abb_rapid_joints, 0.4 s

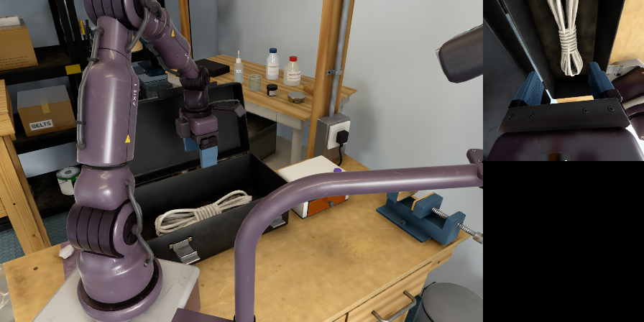R joints 0 19 0 113 0 48 44, 363 -4 225, -1 0 -100, -70 -71 1, 78. Camera -333 -285 661, 82 21 -53, 25 -97 0
MoveAbsJ [0.3,19.2,-0.3,113.4,-0.2,47.7,43.9], vmax, fine, tool0;
g_MoveTo 78.2;

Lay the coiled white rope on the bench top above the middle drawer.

MoveAbsJ [1.5,27.4,-0.7,118.6,0.4,34.3,42.0], vmax, fine, tool0;
